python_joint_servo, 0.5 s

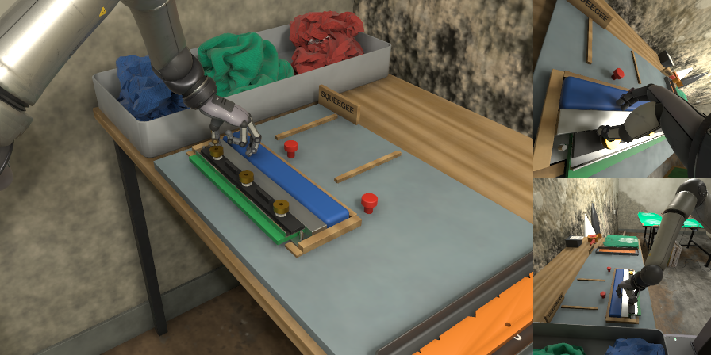R joints 128 -8 34 99 -83 -56 132, 503 3 57, 0 1 -100, 75 -66 0, 46, tips 21 6 104, 20 65 105, 6 66 106, -8 34 55. Torso joints 747. Base. Camera 85 -756 582, 44 69 -57, 83 -56 -3
arm.servo_j([2.228, -0.134, 0.597, 1.720, -1.450, -0.969, 2.309])
arm.gripper.move(0.046)
arm.move_thumb(0.021, 0.006, 0.104)
arm.move_index(0.020, 0.065, 0.105)
arm.move_middle(0.006, 0.066, 0.106)
arm.move_ring(-0.008, 0.034, 0.055)
torso.move(0.747)
base.move(0.000, 0.000, 0.000)

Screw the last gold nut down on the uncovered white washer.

arm.servo_j([2.271, -0.123, 0.590, 1.817, -1.472, -0.957, 2.379])
arm.gripper.move(0.035)
arm.move_thumb(0.012, 0.017, 0.104)
base.move(0.000, 0.000, -0.001)
